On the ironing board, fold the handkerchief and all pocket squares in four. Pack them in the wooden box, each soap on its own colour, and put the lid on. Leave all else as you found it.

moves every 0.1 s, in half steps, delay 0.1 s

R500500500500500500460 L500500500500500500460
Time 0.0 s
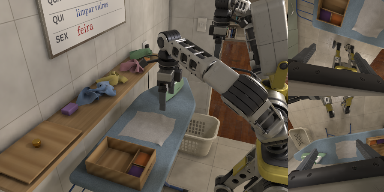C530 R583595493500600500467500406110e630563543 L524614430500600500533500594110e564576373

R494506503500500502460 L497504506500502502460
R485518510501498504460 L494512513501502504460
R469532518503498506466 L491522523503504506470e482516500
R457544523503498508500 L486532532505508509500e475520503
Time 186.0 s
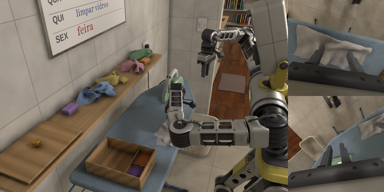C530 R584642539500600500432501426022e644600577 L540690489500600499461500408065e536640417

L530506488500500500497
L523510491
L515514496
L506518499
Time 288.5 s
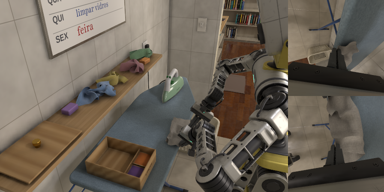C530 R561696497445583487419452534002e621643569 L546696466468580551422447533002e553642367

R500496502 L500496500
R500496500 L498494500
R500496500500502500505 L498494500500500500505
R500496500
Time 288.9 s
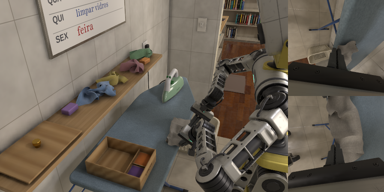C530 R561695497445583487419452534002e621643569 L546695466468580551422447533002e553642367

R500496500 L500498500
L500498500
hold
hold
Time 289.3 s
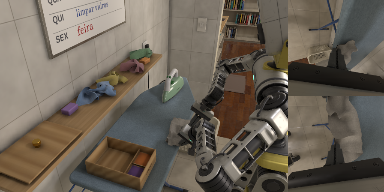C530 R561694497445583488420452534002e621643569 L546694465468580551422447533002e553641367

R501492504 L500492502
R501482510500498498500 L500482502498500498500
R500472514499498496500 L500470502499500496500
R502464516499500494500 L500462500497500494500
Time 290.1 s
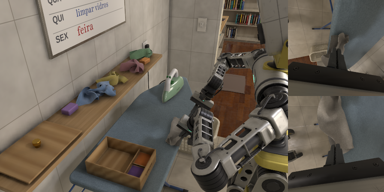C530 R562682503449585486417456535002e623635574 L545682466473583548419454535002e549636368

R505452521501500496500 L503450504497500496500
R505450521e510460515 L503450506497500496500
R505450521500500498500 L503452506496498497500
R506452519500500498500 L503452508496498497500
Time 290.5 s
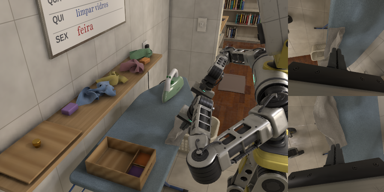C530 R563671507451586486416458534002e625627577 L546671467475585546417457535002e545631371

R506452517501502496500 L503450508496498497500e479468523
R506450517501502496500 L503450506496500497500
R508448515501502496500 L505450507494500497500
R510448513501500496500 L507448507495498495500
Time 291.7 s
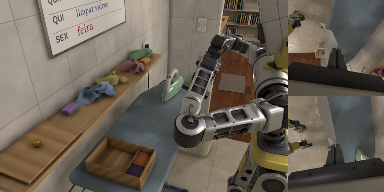C530 R572640516463592486412470537002e631610581 L553640471484592536412470537002e536613388

R508490501499500496500 L510490501
hold
hold
hold
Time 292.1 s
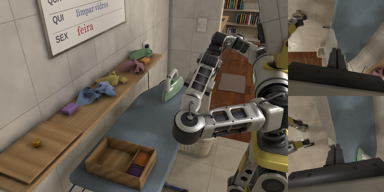C530 R573638516465592485411472537002e631608581 L555638472486592536411472537002e535612389

hold
hold
hold
hold
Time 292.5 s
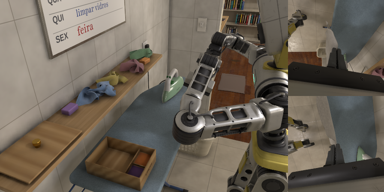C530 R573638516465592485411472537002e631608581 L555638472486592536411472537002e535612389

hold
hold
hold
hold
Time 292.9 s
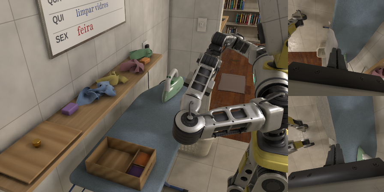C530 R573638516465592485411472537002e631608581 L555638472486592536411472537002e535612389

hold
hold
hold
hold
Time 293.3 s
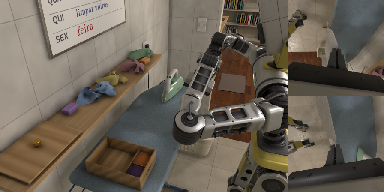C530 R573638516465592485411472537002e631608581 L555638472486592536411472537002e535612389

hold
hold
hold
hold
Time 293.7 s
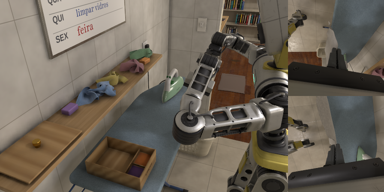C530 R573638516465592485411472537002e631608581 L555638472486592536411472537002e535612389

hold
hold
hold
hold
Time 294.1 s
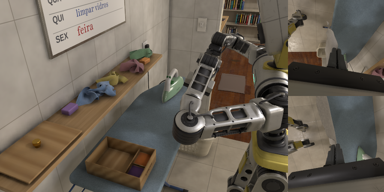C530 R573638516465592485411472537002e631608581 L555638472486592536411472537002e535612389

hold
R500508500 L500508498498500500500
R500516500502500500500 L498518498498500502500
R500526502 L498528500
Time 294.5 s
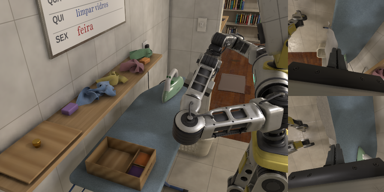C530 R573639516465592485411472537002e632609581 L555639471486592536412472537002e535612389

R500534502502502502500 L498534500498498502500
R497540504504502503500 L496540497497498504500
R497542504 L496542499
R496542501504502501500e504508503 L494544499499500504500
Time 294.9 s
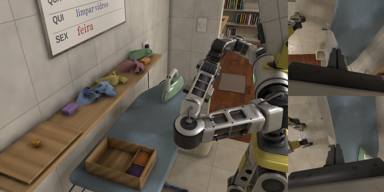C530 R573647517464592487412470537002e633611582 L554647471483592534412470537002e536615389

R494542503504502503500e500510498 L492544499499500504500
R491542505503500504500e504516499 L492542501499500504500
R491544505503500504500 L489542505501500506500
R489544507503500504500 L485542506501500506500
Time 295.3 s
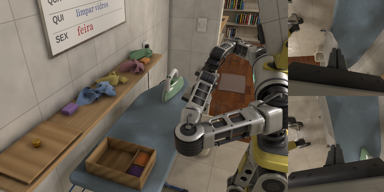C530 R571656517462592490413468537002e634615581 L552656472481592534413468537002e537621387

R485542506501500506500 L481542506501500506500
R481538510501500506500 L477538507503498506500
R476534511503500506500 L477536509
R474530511 L474530511501500504500
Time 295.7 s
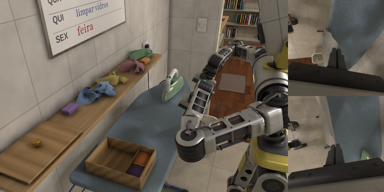C530 R567665519458590491414463536002e635618581 L548665473476590536414463536002e538626386

R470526512501500504500 L472526510501500506500
R468524514501500504500 L468524512501500504500
R464522515501500504500 L464522515501500504500
R461520517501500504500 L460520515501500504500
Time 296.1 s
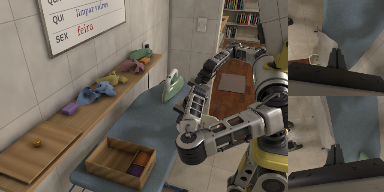C530 R562671521455589492415461535002e633621580 L543671476474589537415461536002e539628386

R459516517501502504500 L460516515501500504500
R459514517 L460514515
R461512517502500502500 L460512515502500502500
R462510515 L459510517
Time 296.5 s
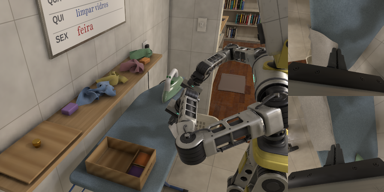C530 R552675526453588493416458536002e630624579 L533675480472588538416458535002e539630387

R462508515 L462508515
R462506515e478496495 L462506515
R466504516 L464504513
R472502512 L472502510
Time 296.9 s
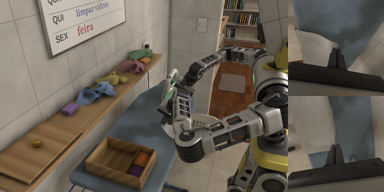C530 R544677529453588493417458535002e626624578 L524677483471588538417458535002e539630390

R481502508 L481500508
R491500505
hold
L500500500
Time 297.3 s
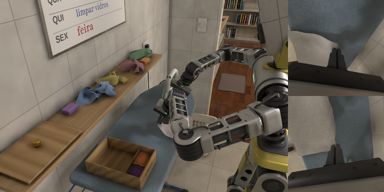C530 R540677530453588493417458535002e624624578 L521677485471588538417457535002e538630392

R500500500
hold
hold
hold
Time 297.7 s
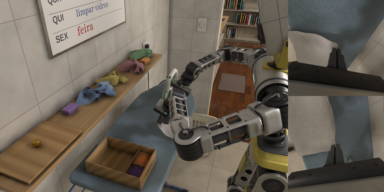C530 R540677530452588493417457535002e624624578 L521677485471588538417457535002e538630392

hold
R496500501 L496500499
R492500503 L492500503
R487500506 L487500504
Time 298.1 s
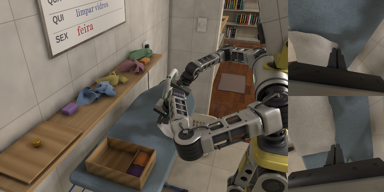C530 R540677531453588493417458535002e624624577 L520677485471588538417457535002e538630392

R483500508 L483500506
R481500510 L479502507
R479500509 L479502509
R479502507 L479502507
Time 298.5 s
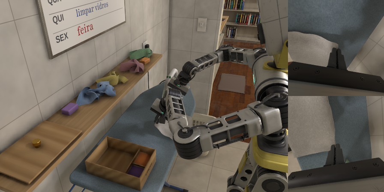C530 R536677532453588493417458535002e622625577 L517677486471588538416458535002e538630393

R481502508 L481500506
R487500506 L487500504
R491500505 L491500505
hold
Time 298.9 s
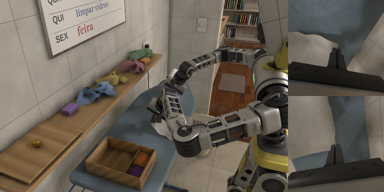C530 R532677534453588493417458535002e619625576 L513677488471588538417457535002e538629395

L498500500
R500500500
hold
R500500500502500498500
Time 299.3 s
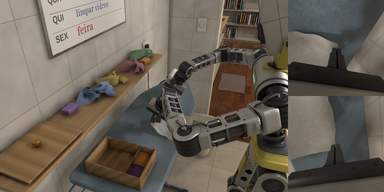C530 R532677534452588493417457535002e619625576 L513677488471588538417457535002e538629396

hold
hold
R500500502
hold
R496500503 L496502501
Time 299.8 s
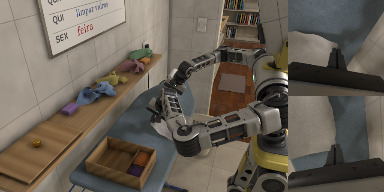C530 R532677534453588494416458535002e619625576 L513677488471588538417457535002e538629395

R491502505 L490502503498500498500
R487502506 L487502506
R487502506 L487500506500500500500
hold
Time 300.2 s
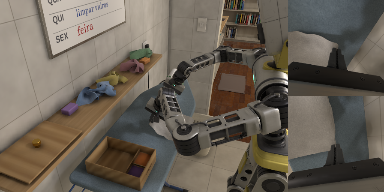C530 R530678535453588494416458535002e618625575 L511678489472588537416459535002e537629397

L498498502
R500500500
hold
hold
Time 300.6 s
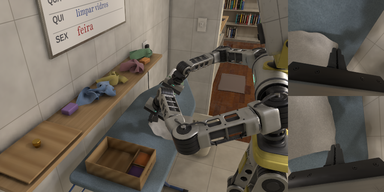C530 R529678535453588494416458535002e617625575 L510678489472588538416458535002e537629397

hold
R506500499 L504500497
R513500496 L511502495500500502500e499494492
R519500494502502502500 L519502492501500504500
R525500493503502504500 L525500491501500506500
